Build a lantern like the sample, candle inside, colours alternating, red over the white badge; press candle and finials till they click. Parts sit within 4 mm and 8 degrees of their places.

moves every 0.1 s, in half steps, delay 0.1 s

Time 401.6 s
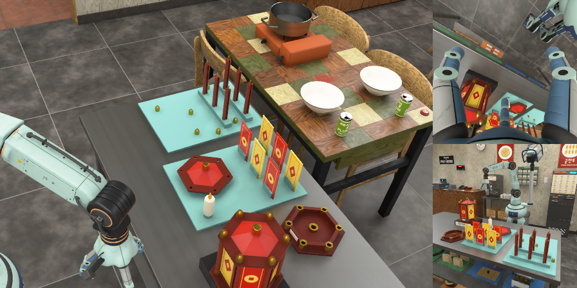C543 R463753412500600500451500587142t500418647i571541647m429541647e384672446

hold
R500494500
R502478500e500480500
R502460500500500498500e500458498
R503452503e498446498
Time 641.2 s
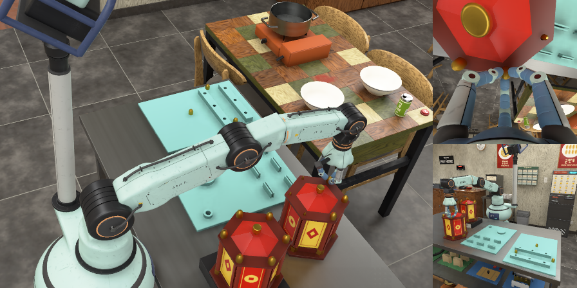C543 R614781523502600500486500599011t500488645i511509645m488507645e533720490

R502500500
R502494500
hold
R500496500t500518490i478485484m523488485
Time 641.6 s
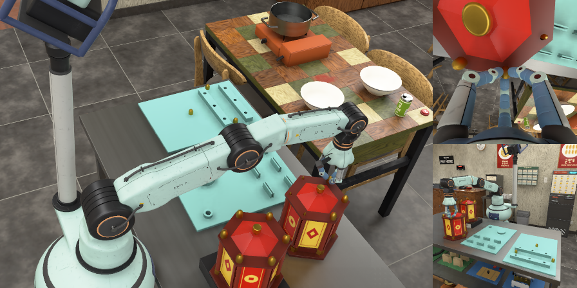C543 R614781523501600500486500599011t500488645i511508646m488507646e533721490

Ri477485484m523487484
Rt500521488i474483481m526486481
Rt500517490i479486485m521488485
R500500500t500506497i492495496m508496496
R500504500t500499500i501501500m499501500
R500504500t500497500i503502500m497502500
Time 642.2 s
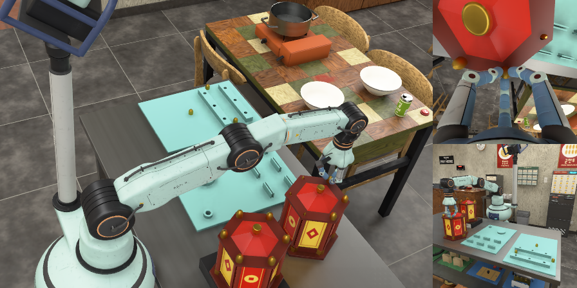C543 R614781523501600500486500599012t500487646i512508646m487507646e533720490

Rt500495500i504502500m496502500
Rt500492500i506502500m495503500
Ri506502500
Rt500497500i503500500
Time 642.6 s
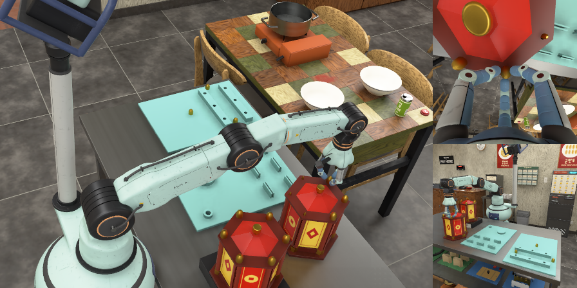C543 R614781523502600500486500599022t500482646i516511646m483509646e533720490

hold
R500498500t500495500i504502500m495503500
R500480500502500498500
R498460502503500496500
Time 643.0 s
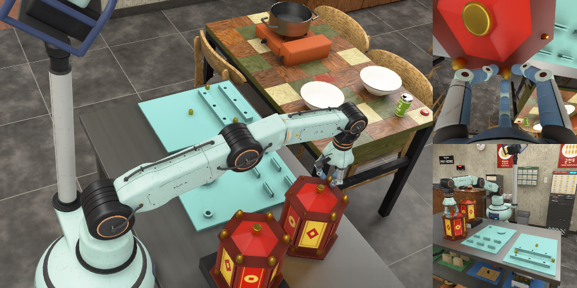C543 R614781523502600500486500599029t500477646i520511646m480511646e533720490

R495438505501500494500
R490428512501500494500
R479450529
R469484545500500502500
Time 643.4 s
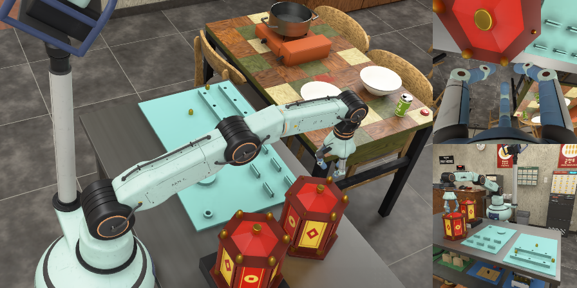C543 R613769525505600502486499599038t500473646i523513646m476513646e530713490

R462520562499500506500
R454548573496500509500
R452564573
R453568571
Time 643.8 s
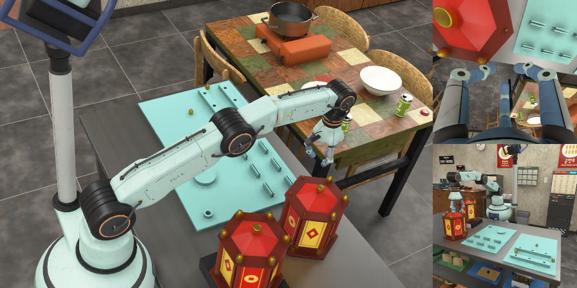C543 R605771538502600500486500599038t500473646i523513646m476513646e527713497

R453568569
R453570571502498500500
R455572571
R455572569
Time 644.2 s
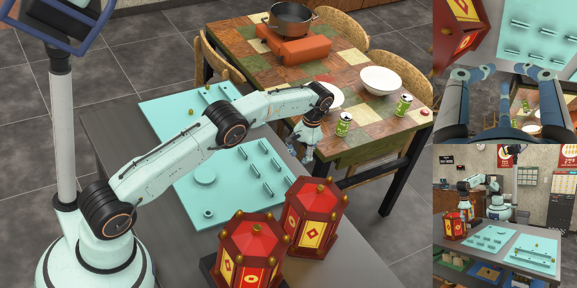C543 R594787553501600500485500599038t500473646i523513646m476513646e522713505

R455572569
R455570569
R455568567
R458564564
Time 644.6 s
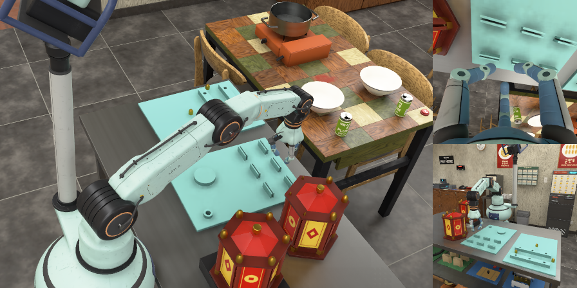C543 R584803569501600500485500599038t500473646i523513646m476513646e519720514

R469550549
R478538535
R489518516
hold
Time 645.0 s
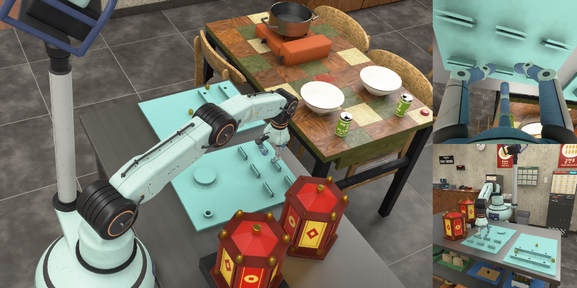C543 R577814580501600500485500599038t500473646i523513646m476513646e516729520

R500500500500500502500
hold
hold
hold
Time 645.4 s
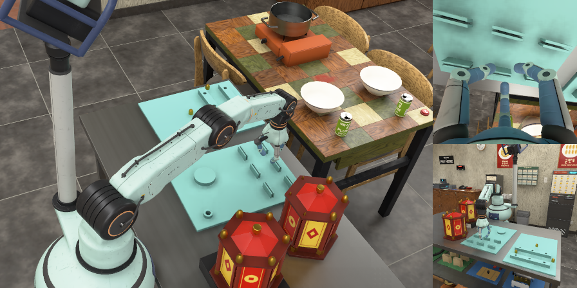C543 R576815580500600500485500599038t500473646i523513646m476513646e516731521

B500502500
B500504500
B500506500
B500509500
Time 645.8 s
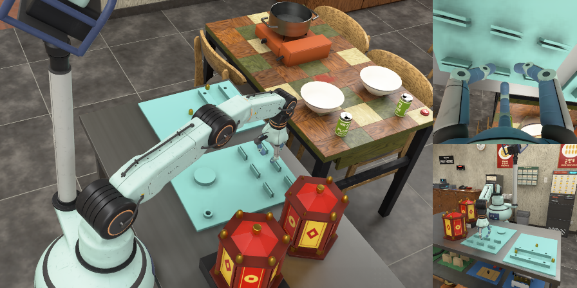C543 R576815581500600500485500599038t500473646i523513646m476513646e516731521

B500512500
B500514500
B500516500
B500519500
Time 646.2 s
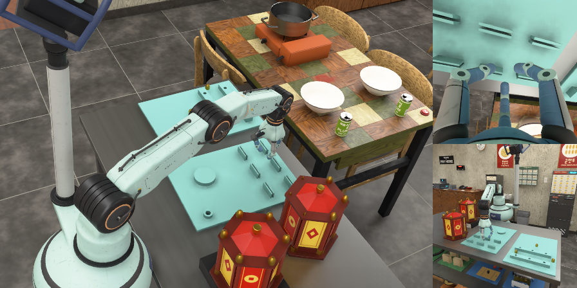C543 R573815586500600500485500599038t500473646i523513646m476513646e514731526

B500521500
B500523500
B500525500
B500528500
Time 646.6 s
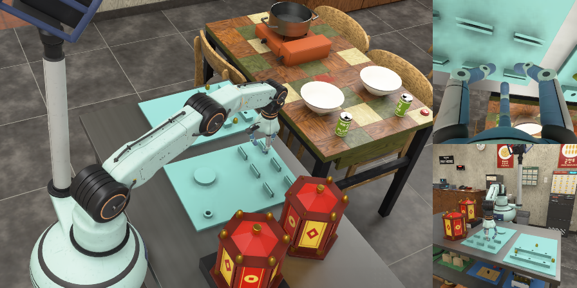C543 R569815594500600500485500599038t500473646i523513646m476513646e509731534

B500529500
B499531500
B499532500
B500533500
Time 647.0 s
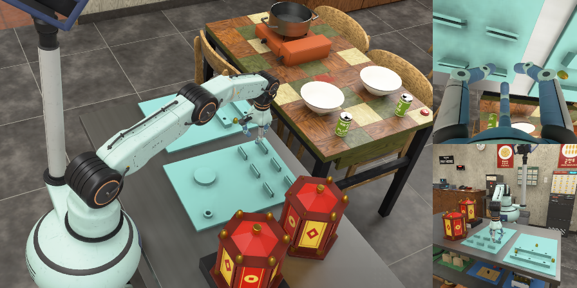C543 R563815606500600500485500599038t500473646i523513646m476513646e503731545

B500535500
B500536500
B500537500
B500537500
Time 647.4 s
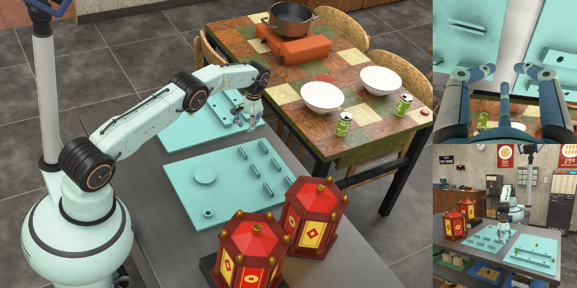C543 R556815620500600500485500599038t500473646i523513646m476513646e496731559

B500538500
B500538500
B500540500
B499540500
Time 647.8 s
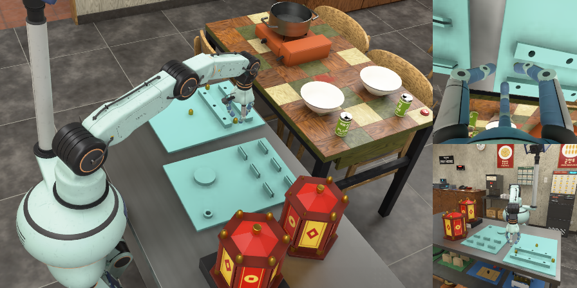C543 R548815635500600500485500599038t500473646i523513646m476513646e489731574

B499539500
B500539500
B500539500
B500538500
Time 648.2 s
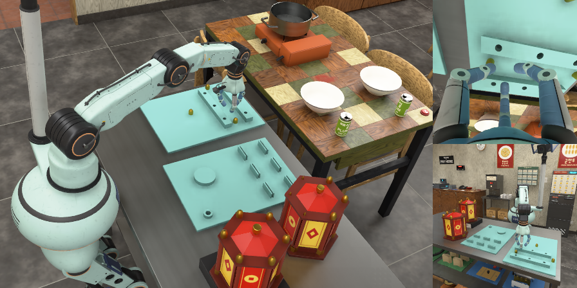C543 R540815651500600500485500599038t500473646i523513646m476513646e481731589

B500537500
B500537500
B500536500
B500535500
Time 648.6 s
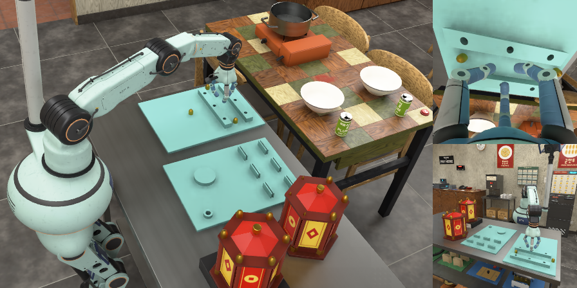C543 R532815665500600500485500599038t500473646i523513646m476513646e473731604

B500533500
B499531500
B499529500
B500527500
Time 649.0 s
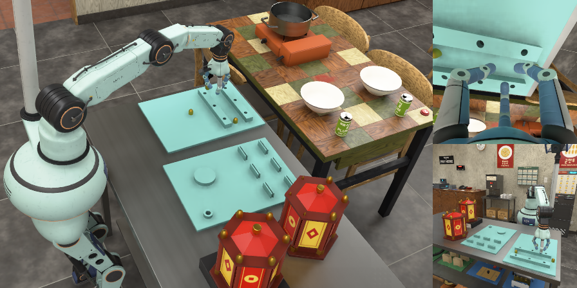C543 R526815678500600500485500599038t500473646i523513646m476513646e466731617

B500526500
B500525500
B500522500
B500519501
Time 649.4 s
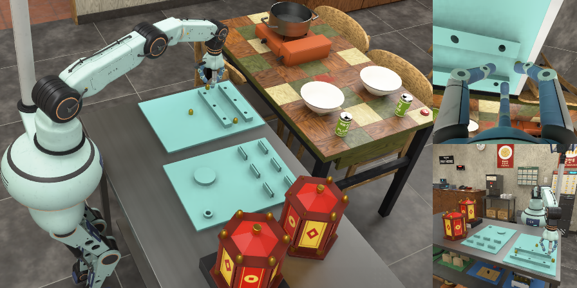C543 R520815689500600500485500599038t500473646i523513646m476513646e461731628

B500517500
B500514500
B500513500
B500510500
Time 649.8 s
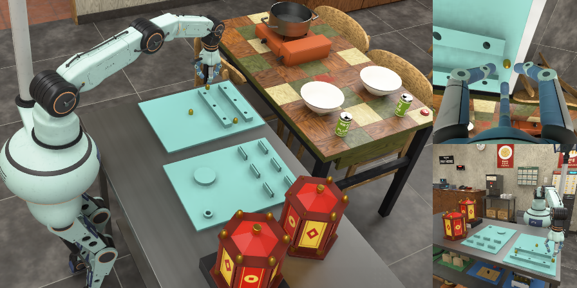C543 R517815695500600500485500599038t500473646i523513646m476513646e457731635

B500507500
B500504500
hold
hold
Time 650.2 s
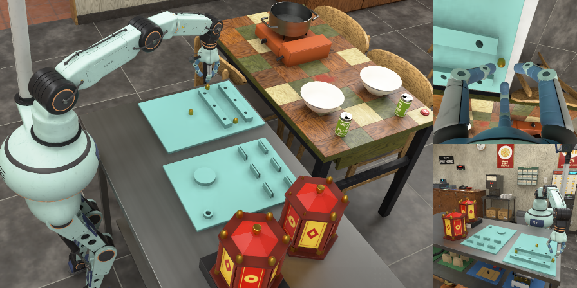C543 R516815697500600500485500599038t500473646i523513646m476513646e456731638

R507504495
R512508492
R509506496
hold
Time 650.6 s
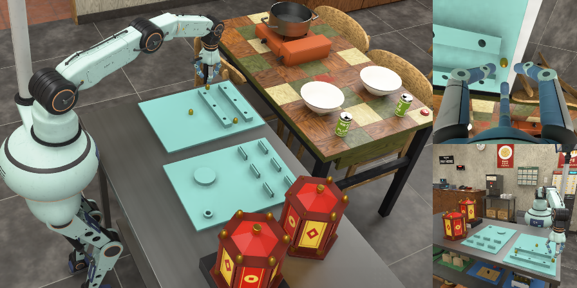C543 R517816696500600500485500599038t500473646i523513646m476513646e456732637

hold
hold
R500510498t500504500i496498500m504498500
R502522498
R502536500
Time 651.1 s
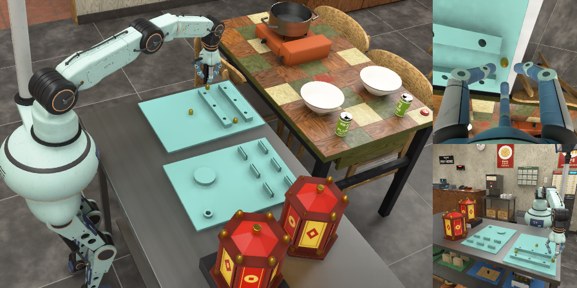C543 R517818696500600500485500599034t500475646i522513646m478513646e457734637

R502542500t500504500i496498500m504498500
R500536500i496498500
R500522500t500504500i496498500m504498500
R500510500t500504500i496498500m504498500
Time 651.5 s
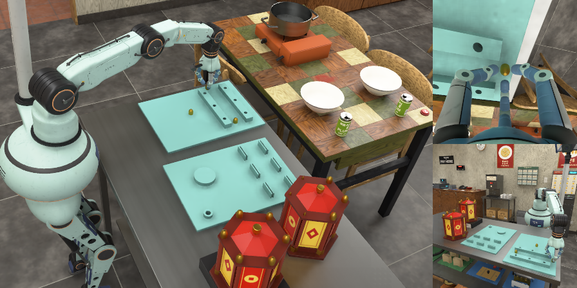C543 R518825696500600500485500599026t500479646i518511646m481511646e457738638

R500504500t500504500i496498500m504498500
Rt500504500i496498500m504498500
Rt500504500i496497500m504498500
Rt500499500i501500500m504498500
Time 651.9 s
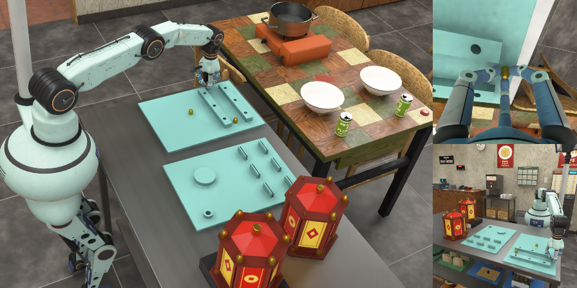C543 R518826696500600500485500599017t500484646i514509647m486508646e457739638

Rt500502499i497497498m503498498
Rt500508496i490494494m509495494
Rt500511495i486492492m511493493
R500496500i487493493m510494494
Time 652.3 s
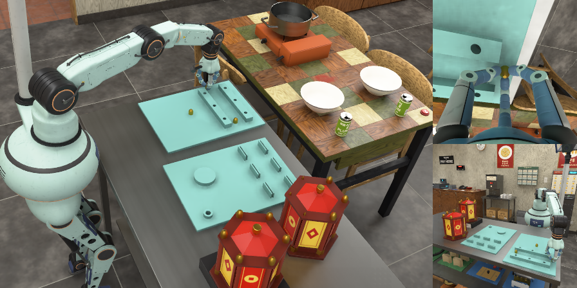C543 R518826696500600500485500599014t500484646i513507646m488507646e457739638

R500480500t500509496
R500460500
R500436498
R501418492
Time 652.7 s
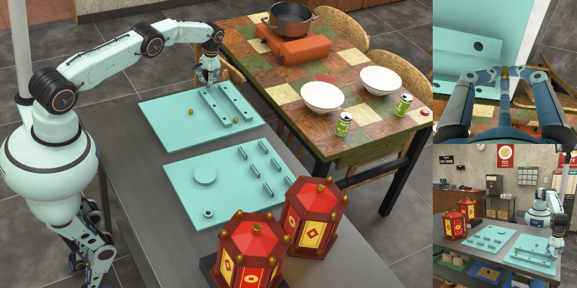C543 R518822696500600500485500599013t500485646i513507646m488507645e457736637

R507422471500502500500
R512438447
R517456426500504502500
R524466411500508500500
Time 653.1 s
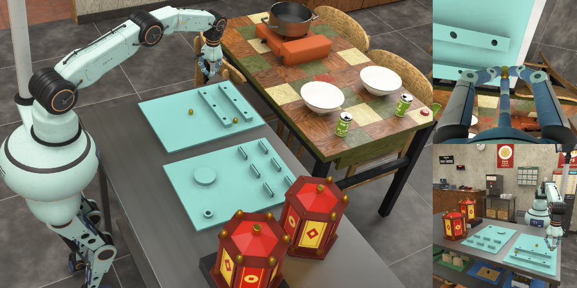C543 R519806690500600501486500599013t500485646i513507646m488507645e457721633

R526472403498508500500t500510495i487493493m511493494
R526474401498508502500t500509496i488493494m510494495
R526474401500510502500
R526474401500510500500
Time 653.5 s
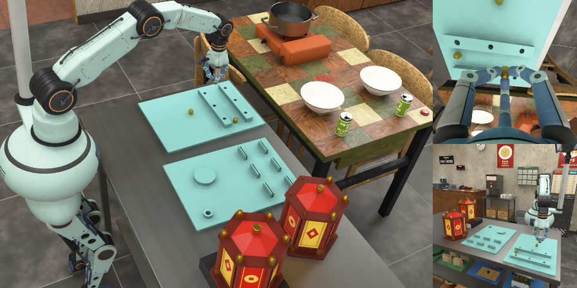C543 R525799669500600500492500600013t500485646i512507646m488507646e458706622

R526474399498510500500
R526474401498512500500
R526474403500512500500
R526474403500512502500
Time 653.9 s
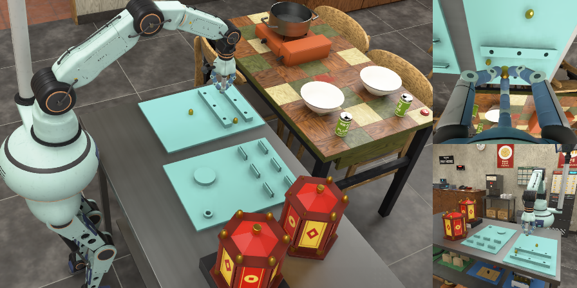C543 R531794647501600500500500600013t500485646i512507646m488507646e459697610

R526476401498512502500
R526476403498512500500
R526474403498512500500
R526474401498512500500
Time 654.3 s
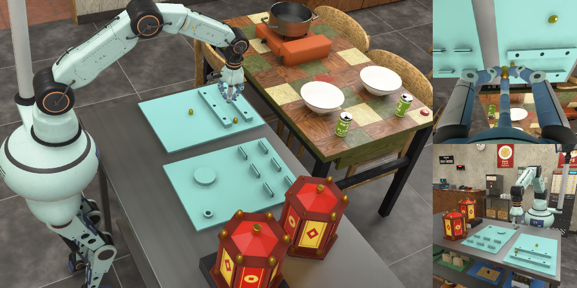C543 R537788626500600501509499600013t500485646i512507646m488507646e460692599

R525476405500512500500
R526474403500512500500
R526474401498512500500
R526474399498512500500
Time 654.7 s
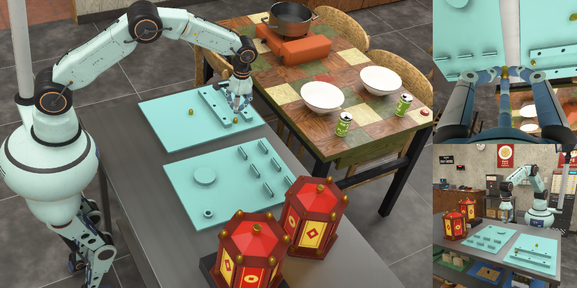C543 R543782604500600501519499598013t500485646i512507646m488507646e462690589

R525476405500512500500
R528474401500512500500
R528476401498510500500
R526476401498508500500
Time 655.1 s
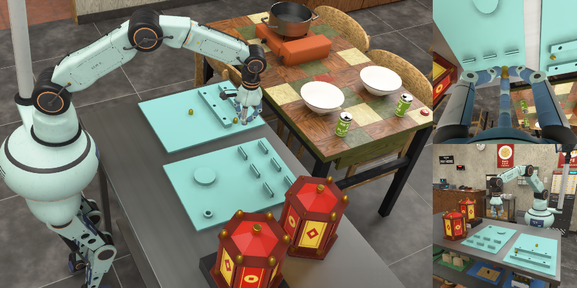C543 R549776582500600501528499596013t500485646i512507646m488507646e464692579

R526474401500508500500t500510495i487493493m510493494
R526476403500510500500t500509496i488493494
R527476405498508500500t500510495i487493493
R524478413498506500500
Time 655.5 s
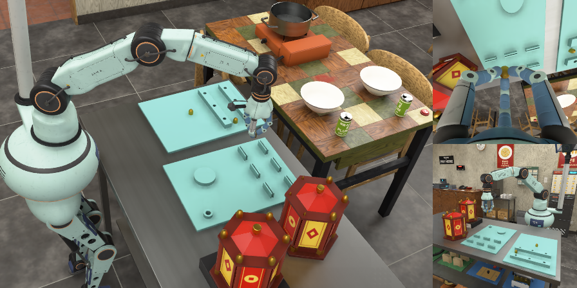C543 R555771560500600501534499594013t500485646i512508646m488507646e468698568

R518484432
R513488452500502500500t500511495i486491492m512492493
R506494477500502500500t500512494i484490490m514491492
Rt500509496i489493494m510494495
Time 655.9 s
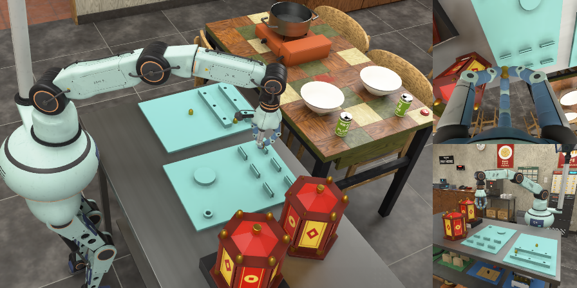C543 R559767545500600500537500593012t500485646i512508646m488507646e473708560

hold
hold
Ri489493493
B500498500
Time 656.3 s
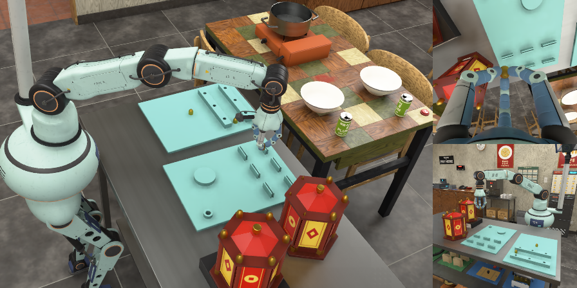C543 R559767544500600500538500593013t500485646i512507646m488507646e473709560

B500494500
B500489500
B500484500
B501480501
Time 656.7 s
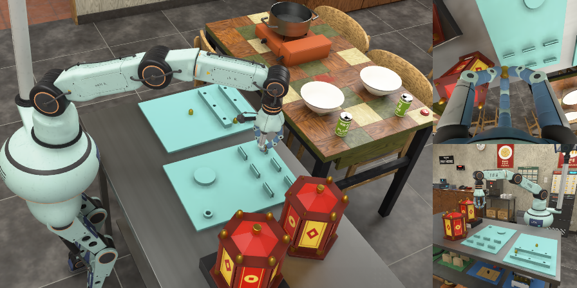C543 R560767541500600500538500593013t500485646i512507646m488507646e474709558

B501477501
B500474501
B500471500
B501469500
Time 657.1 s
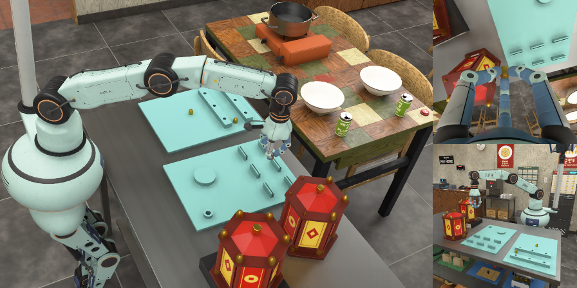C543 R566767532500600500537500593013t500485646i512507646m488507646e479709549

B501466501
B501464501
B500463501
B500463501
